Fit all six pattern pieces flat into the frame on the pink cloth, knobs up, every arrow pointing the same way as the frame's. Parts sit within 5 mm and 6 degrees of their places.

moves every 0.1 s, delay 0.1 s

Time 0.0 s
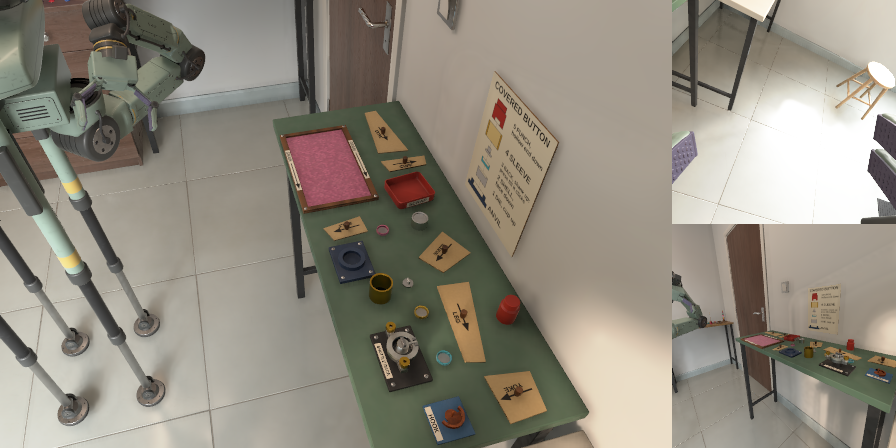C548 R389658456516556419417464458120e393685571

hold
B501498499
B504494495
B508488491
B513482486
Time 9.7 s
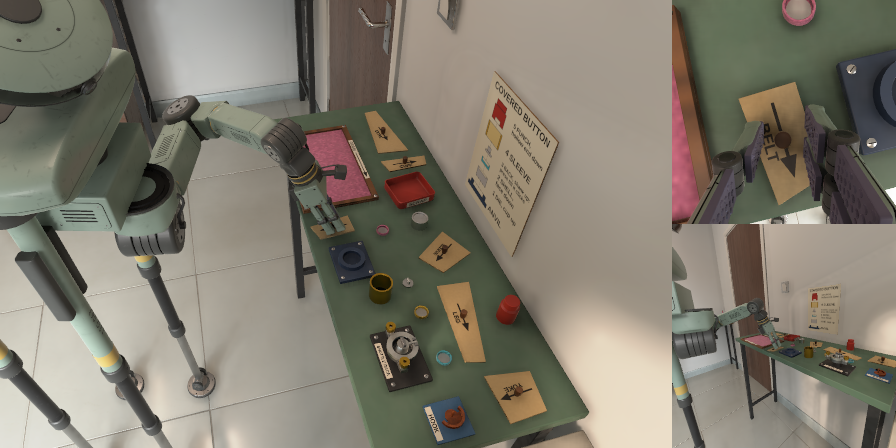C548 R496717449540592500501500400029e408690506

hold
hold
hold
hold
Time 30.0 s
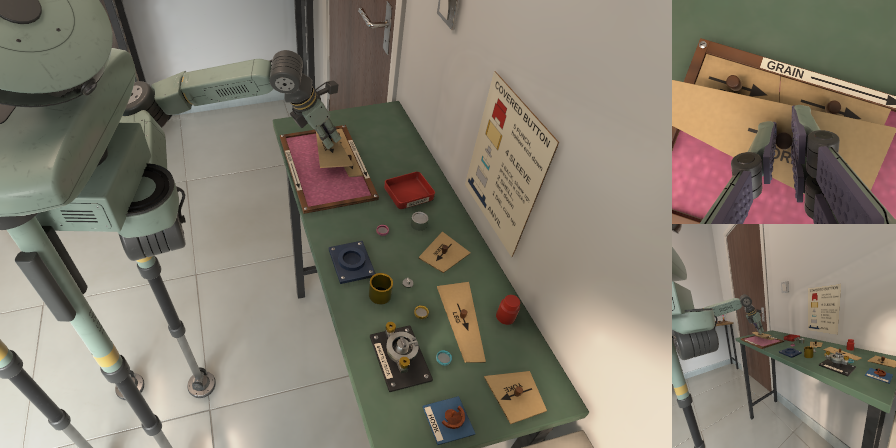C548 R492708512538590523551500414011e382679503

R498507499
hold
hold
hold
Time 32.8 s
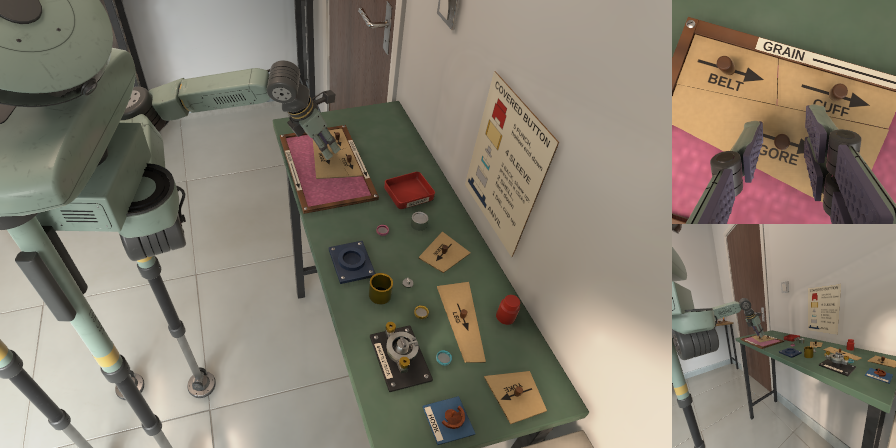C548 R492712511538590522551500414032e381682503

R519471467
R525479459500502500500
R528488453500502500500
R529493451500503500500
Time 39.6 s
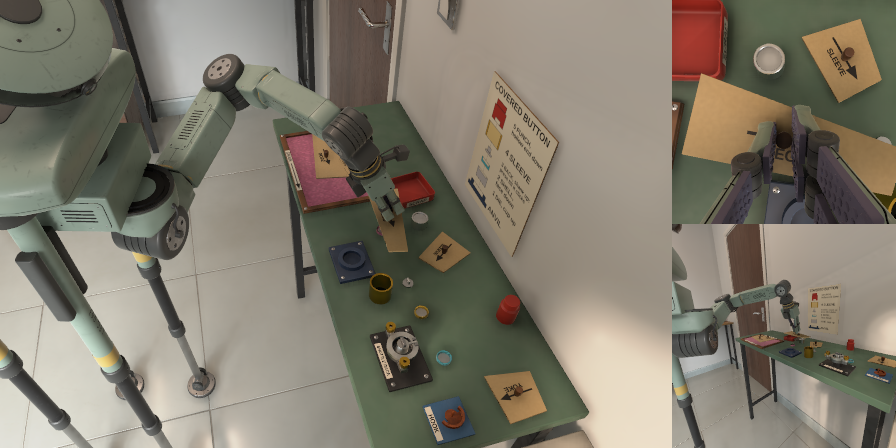C548 R524697442540591515537499407011e440657495

R466501549
R466500548500498500500
R467500548
R467500548
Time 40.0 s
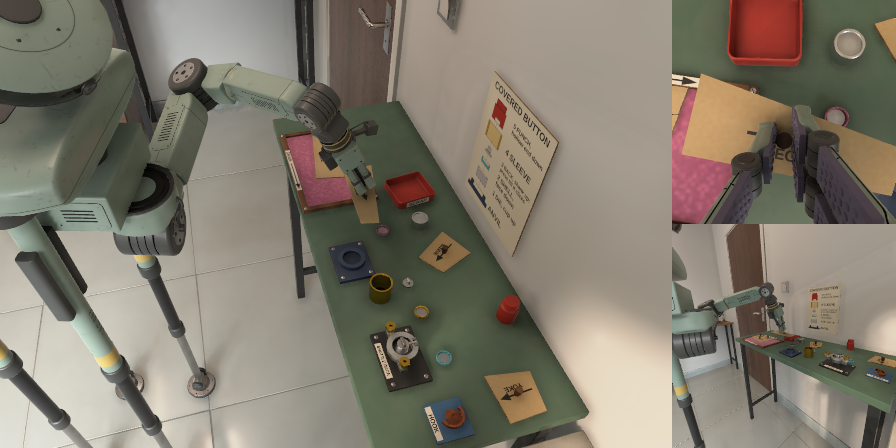C548 R510697462540590516539499408011e418664503

R466500549500499501500
R466501548
R466501548501498501500
R467501548
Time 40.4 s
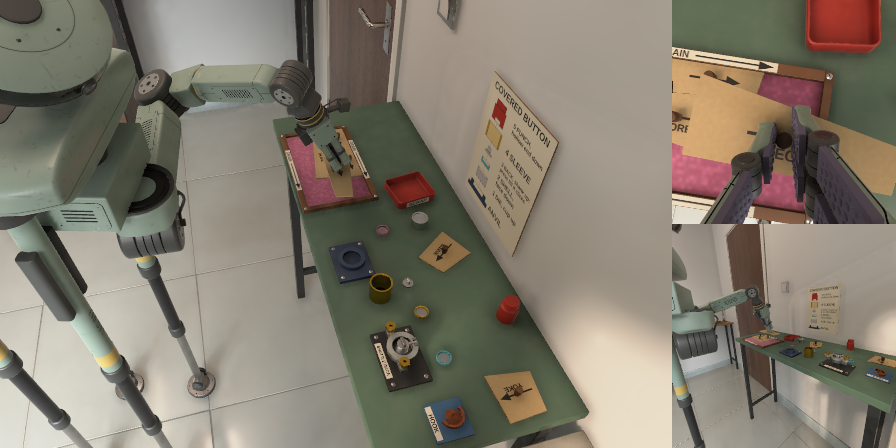C548 R497697482539591516539499408011e397672505

R467503548
R466506548500499500500
R468512545500498500500
R471518542e473525491
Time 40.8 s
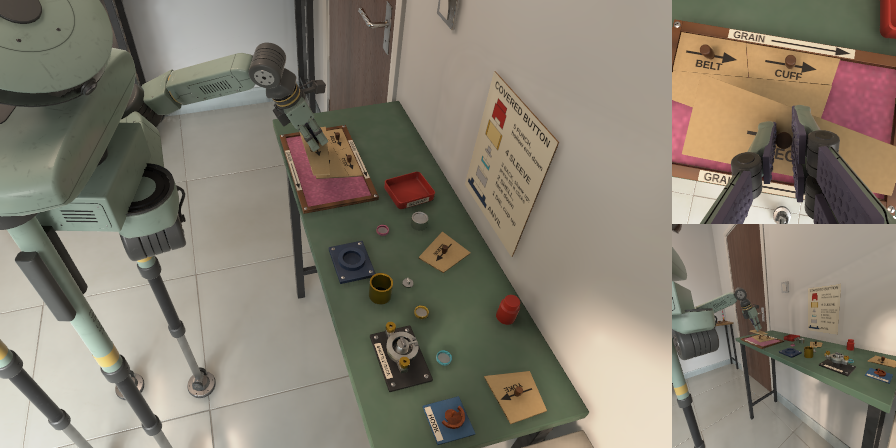C548 R483699502539591517541500409011e380679502

R479524531
R486527521e496545497
R493522510e502541499
R498516503
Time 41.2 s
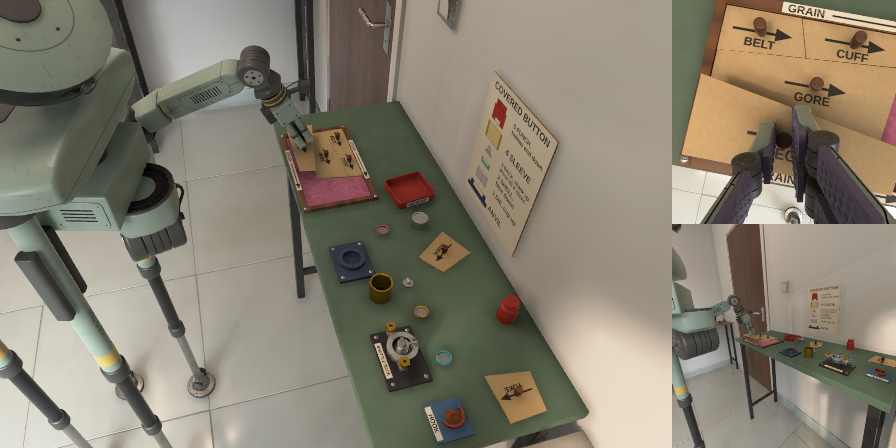C548 R475709514538591517542500409011e371692499

R500506500
hold
hold
R500500500
R500502500e502507500
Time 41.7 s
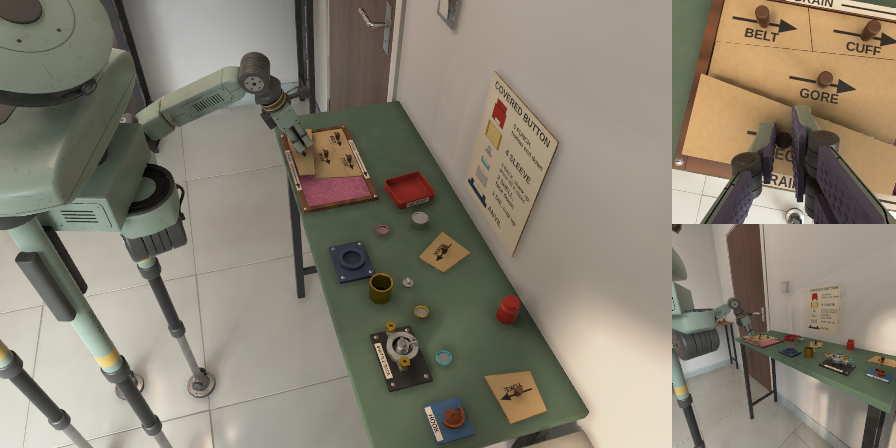C548 R475711514538591518542500409011e372698499

R500505500e504512500
R500506500e501511499
R500505500e500506499
R500504500
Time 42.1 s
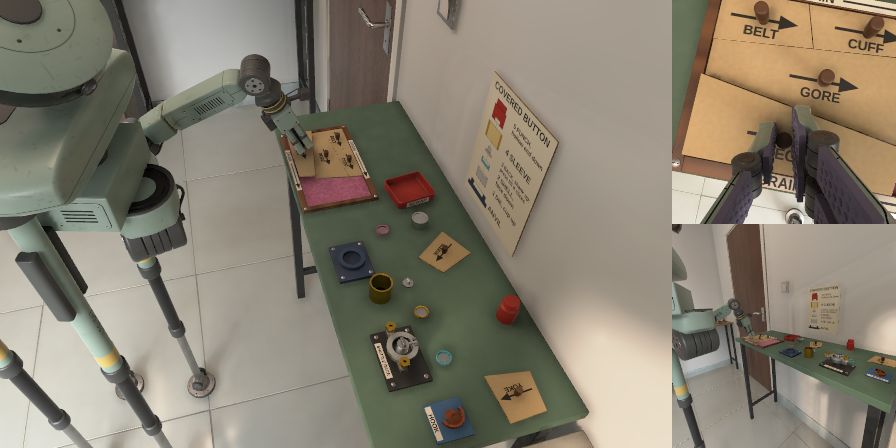C548 R475713514538591518542500409011e373701499

R500505500
R500504501
R499503501
R500502501
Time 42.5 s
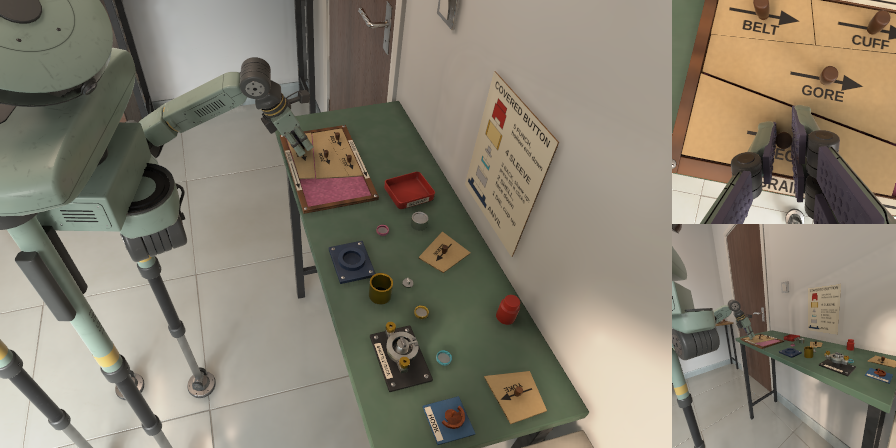C548 R475715515538591518542500409011e373703498

R500502500
hold
hold
R500500500500500500520
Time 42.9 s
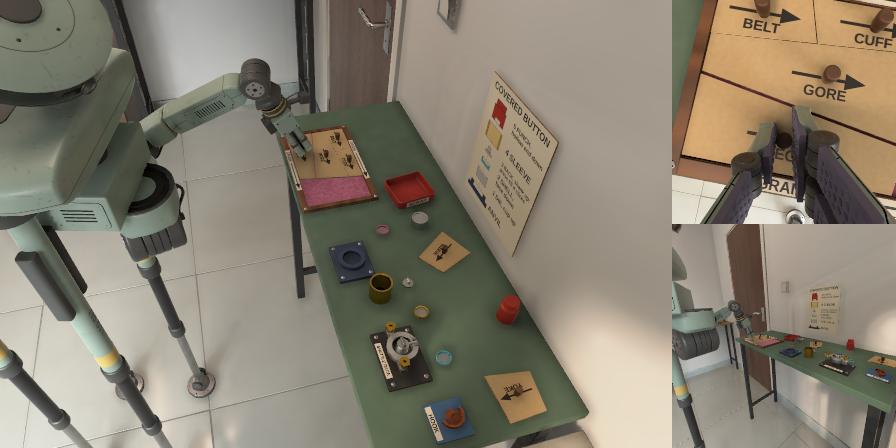C548 R475716515538591518542500409011e372703498

hold
hold
hold
hold
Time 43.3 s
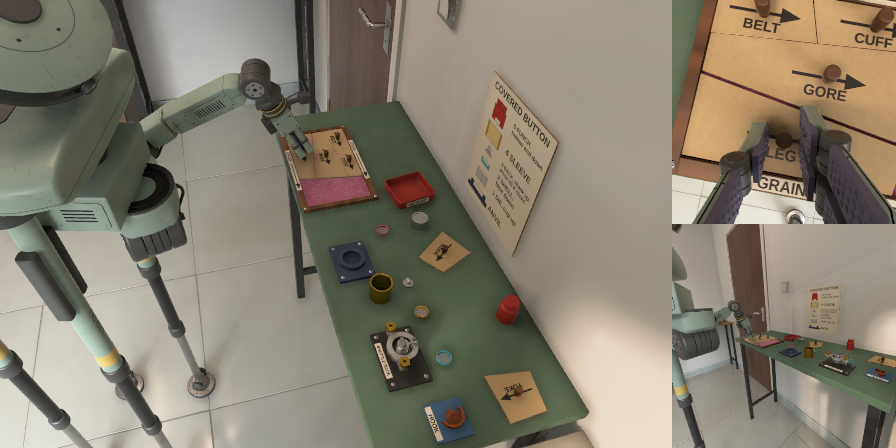C548 R475716515538591518542500409028e372703498

hold
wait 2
R500493500
R502485498
R506475490500502500500
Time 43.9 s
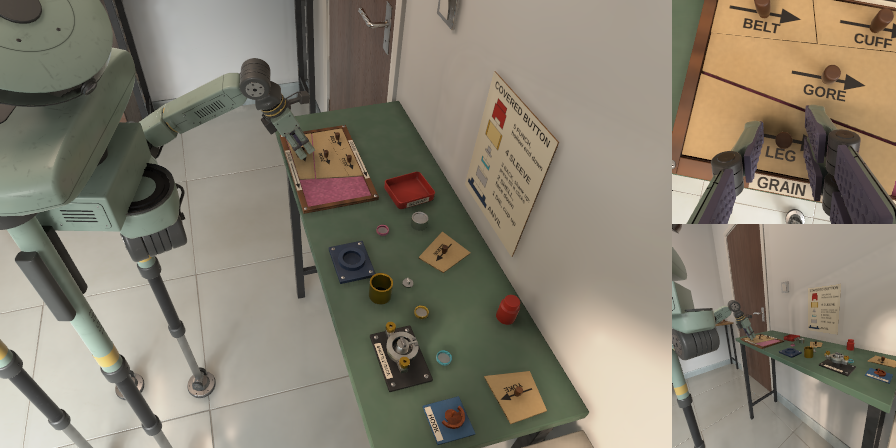C548 R475715515538591518542500409032e373703498

R512469481500504500500
R521474467500506500500
R528485458500508500500
R532494451500510500500
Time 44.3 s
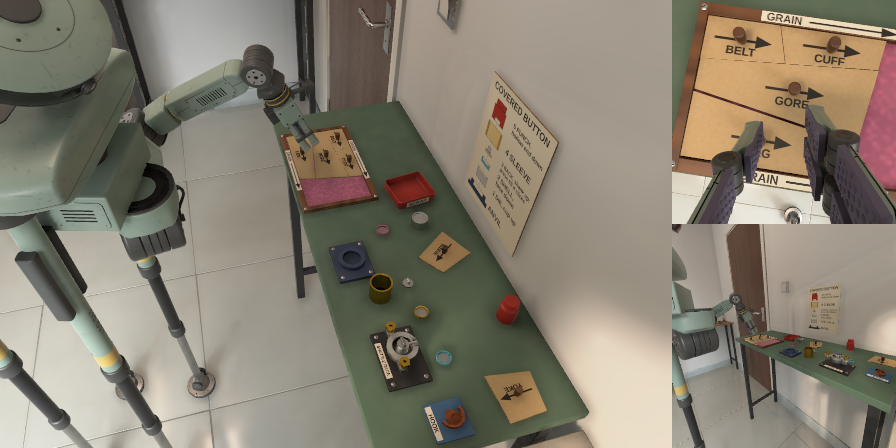C548 R480704507539591516537500407032e378695502

R532498450500511499500
R532500450500511499500
R532500450499510499500
R532500451500510500500
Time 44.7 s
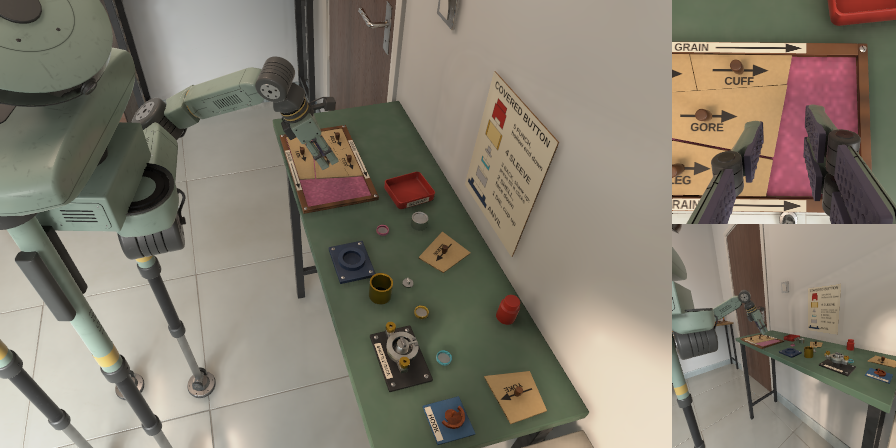C548 R493702487541590511524501403032e392690505

R532500450500510500500
R532501450500510500500
R531500451499510499500
R531500451499511499500
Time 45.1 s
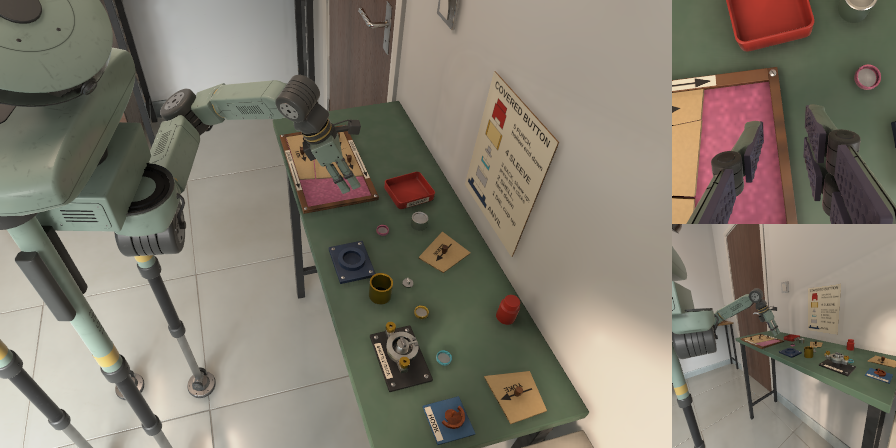C548 R505702466542591505510501400032e410685506

R532500450499511499500e550495493
R532500451500510500500
R532500451500510499500
R532500450500510499500
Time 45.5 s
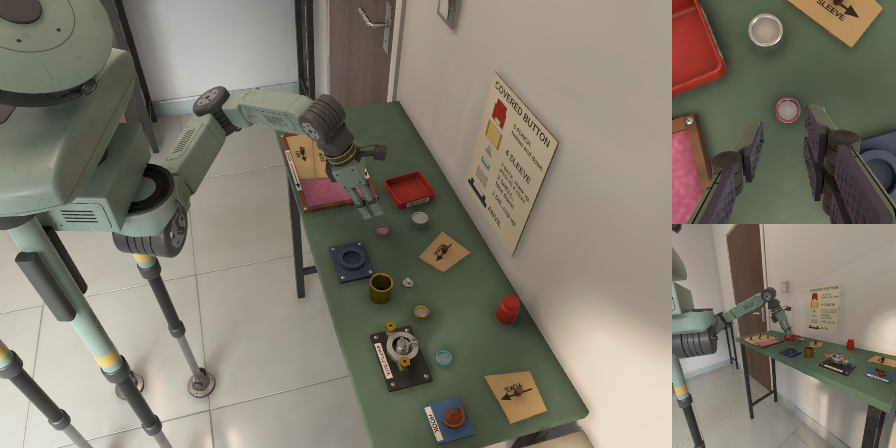C548 R518703445542591498495500400032e430682503

R531500451499510499500
R531499450499510499500
R531500451500510499500
R531500451500510499500
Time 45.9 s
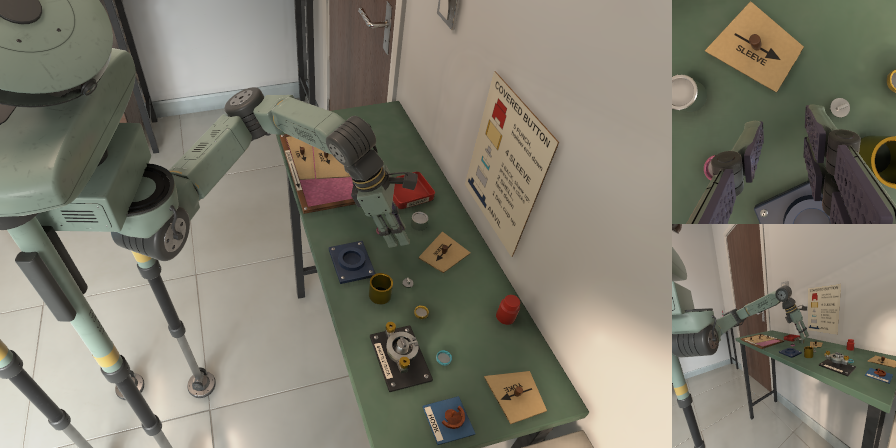C548 R531702424542590492481500402032e450677495

R532500451500511500500
R532500450499511500500
R532500451499510499500
R532500450499510499500
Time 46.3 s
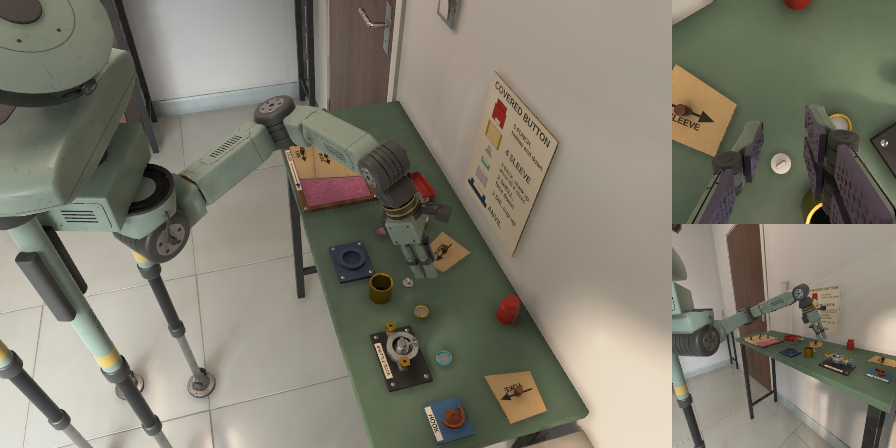C548 R543702404540591486467500406032e468675482

R531500452500510499500e534502461
R532500451500510499500
R532501451500510499500
R532501451499510499500
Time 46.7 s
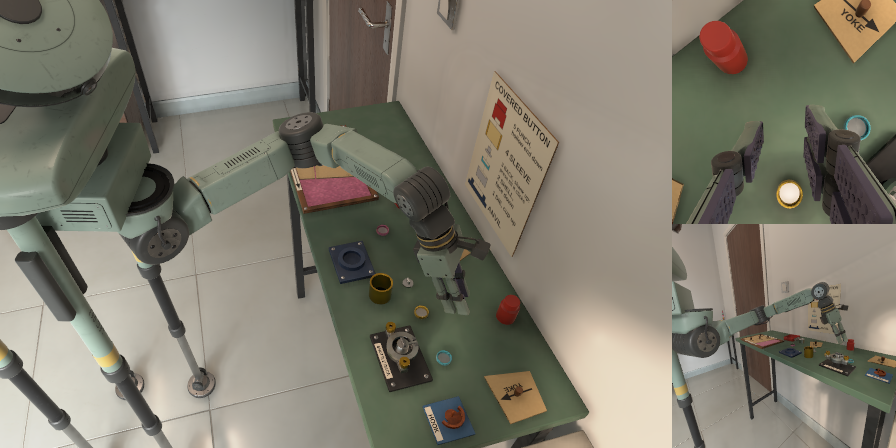C548 R556702382538590480453500412032e482674465

R532501451499510499500
R532502452499510499500
R530504455500510499500
R526506462500508499500
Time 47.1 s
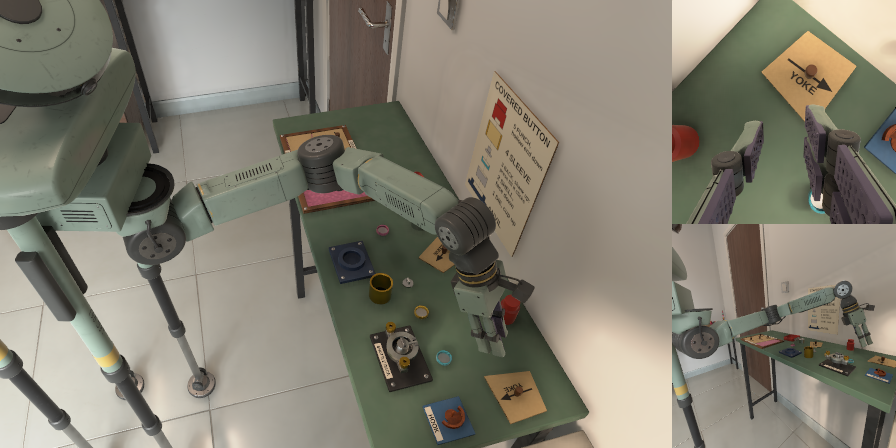C548 R568703362534590474441499419032e492674444

R521507469500506498500
R514508481499504498500
R508508490
R504506498
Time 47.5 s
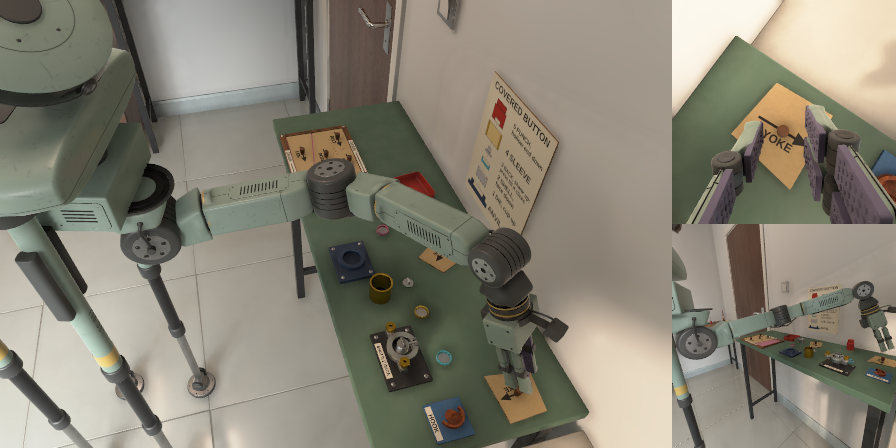C548 R576705348533590471433500425032e496674428

R501502500500500500500
hold
hold
hold
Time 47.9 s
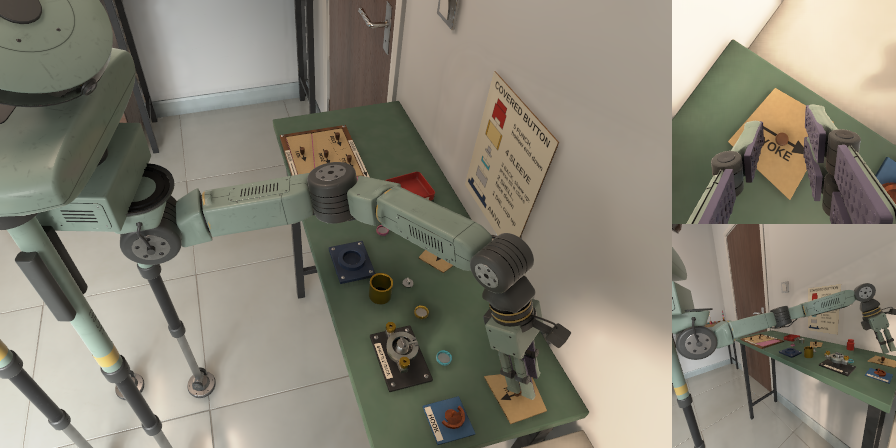C548 R577707347533590471433500426032e496675427

hold
hold
R501500501
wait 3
R500506500
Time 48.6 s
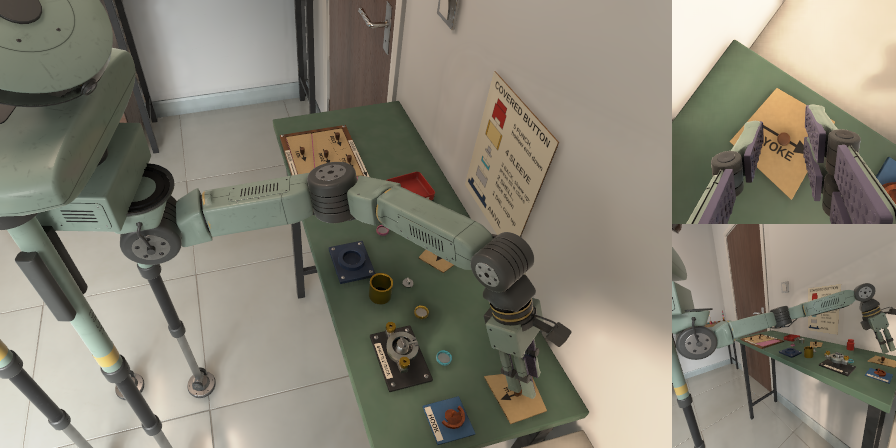C548 R578707347533590471433500426032e496675428

R500513500
R500521501
R500522500
R500518500
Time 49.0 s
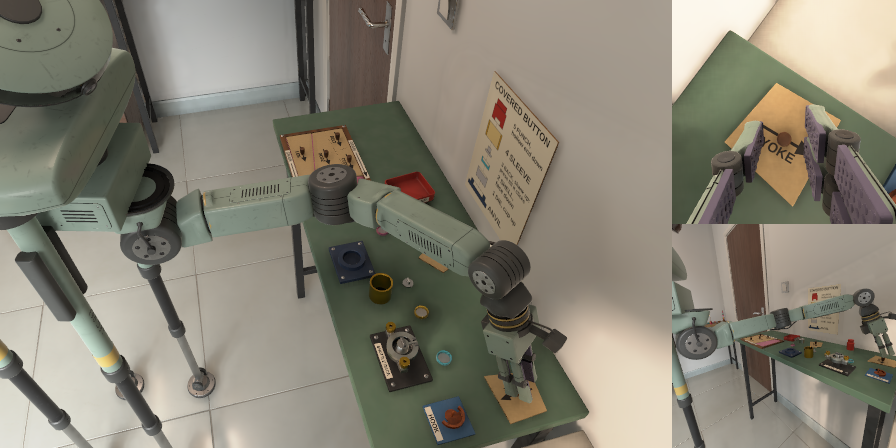C548 R577713348533590471433500425032e496677429

R500511500
R500505500
hold
hold
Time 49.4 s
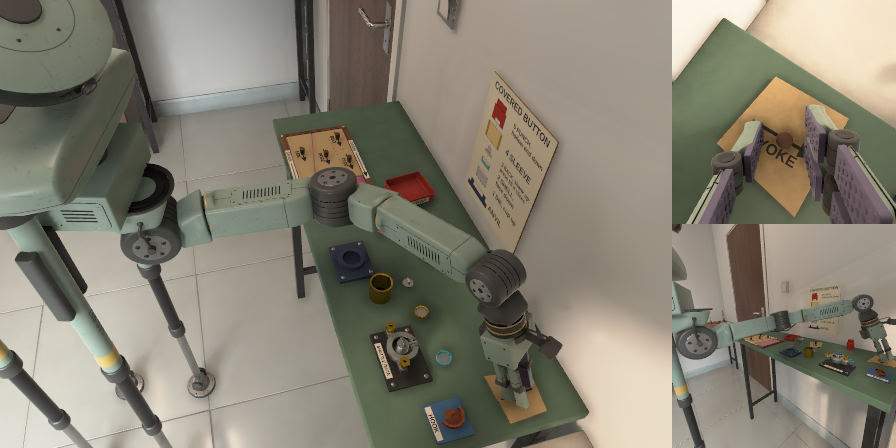C548 R578717348533590471433500426032e496680430

hold
R500500500500500500468
hold
hold
hold
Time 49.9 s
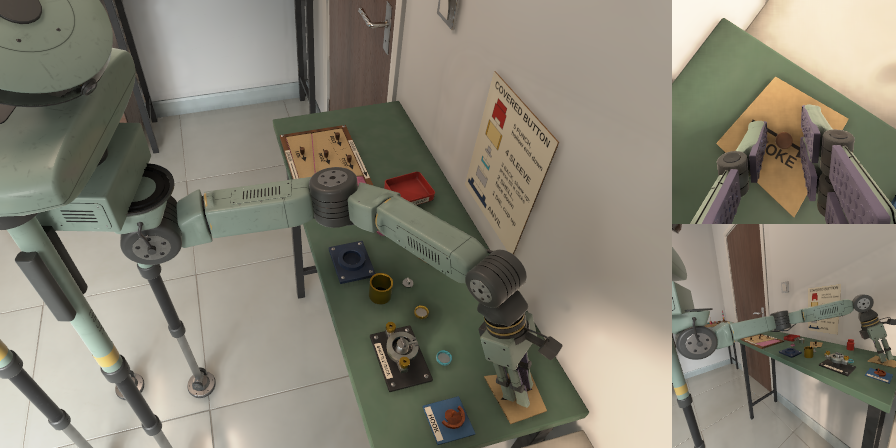C548 R578717348533590471433500426022e496680430

hold
hold
hold
hold
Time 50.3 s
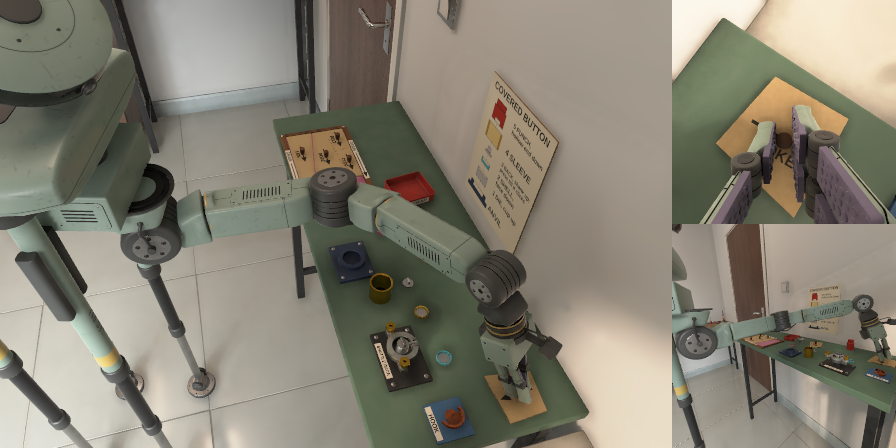C548 R578717348533590471433500426012e496680430

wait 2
R500493501
R499484503
R495471510500497500500
R489463518500494500500
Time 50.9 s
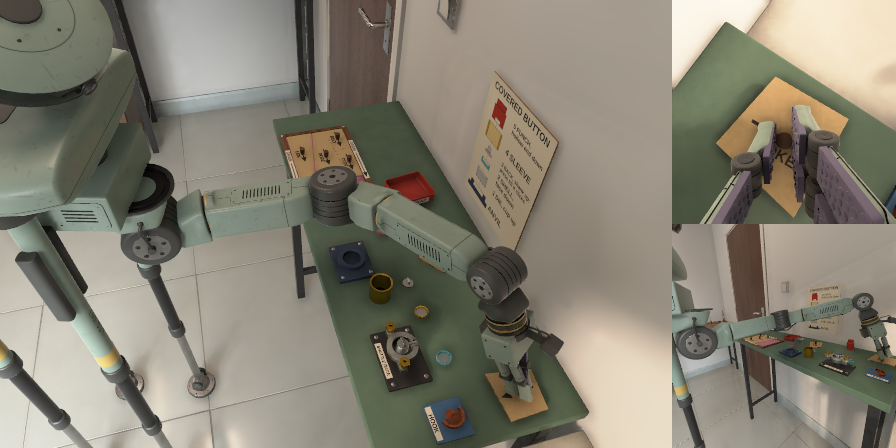C548 R577714348533590470433500426011e496679430

R483464531500490500500
R477471541500487500500
R474482548500484501500e484492545
R472489550500484501500
